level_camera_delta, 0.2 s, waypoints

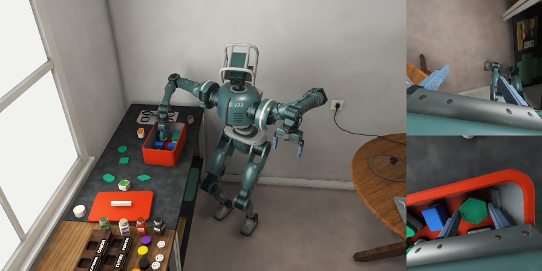R -302 1300 1834, -12 99 3, 18 -1 98, 63. L 374 983 1239, 0 100 0, -80 0 60, 110. Base. Camera 1351, -1 58 81, 100 2 0

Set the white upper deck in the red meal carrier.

R500430500501500500500 L500500500 B500500500
